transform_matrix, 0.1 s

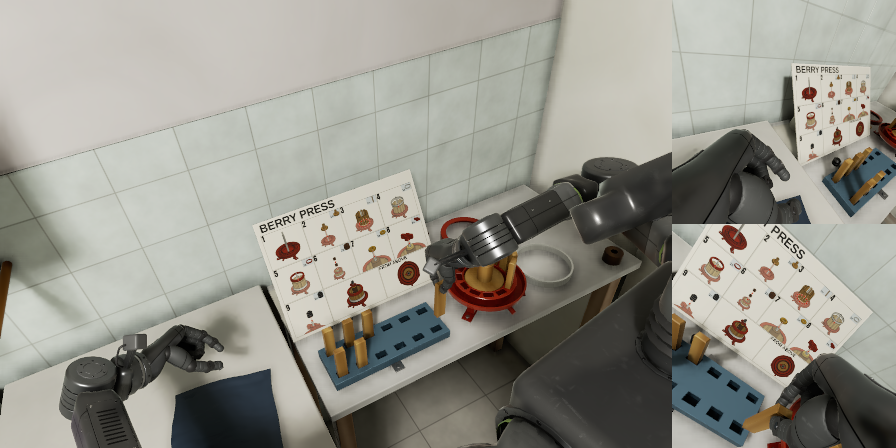R 413 -93 170, 0 0 -100, 99 -14 0, 0, tips 15 36 124, 17 58 125, 7 45 63, -10 43 56, -22 41 51. L 520 359 191, -29 -69 -67, -92 38 0, 11, tips 15 -28 124, 15 -66 126, 6 -43 74, -10 -40 66, -22 -39 59. Base. Camera -66 387 883, 69 -37 -62, -54 -83 -10
right matrix: 0.136 0.991 0.004 0.413 0.991 -0.136 -0.002 -0.093 -0.002 0.004 -1.000 0.170; gripper: 0.000; thumb: 0.015 0.036 0.124; index: 0.017 0.058 0.125; middle: 0.007 0.045 0.063; ring: -0.010 0.043 0.056; little: -0.022 0.041 0.051
left matrix: -0.253 -0.923 -0.289 0.520 -0.616 0.384 -0.688 0.359 0.746 0.003 -0.666 0.191; gripper: 0.011; thumb: 0.015 -0.028 0.124; index: 0.015 -0.066 0.126; middle: 0.006 -0.043 0.074; ring: -0.010 -0.040 0.066; little: -0.022 -0.039 0.059
base: 0.000 0.000 0.000

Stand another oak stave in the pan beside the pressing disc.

right matrix: 0.136 0.991 0.001 0.405 0.991 -0.136 -0.006 -0.146 -0.006 0.002 -1.000 0.171; thumb: 0.017 0.050 0.120; index: 0.018 0.044 0.120; middle: 0.007 0.045 0.062; ring: -0.010 0.042 0.056; little: -0.021 0.041 0.051
left matrix: -0.253 -0.923 -0.289 0.520 -0.614 0.384 -0.690 0.358 0.748 0.003 -0.664 0.191; gripper: 0.012
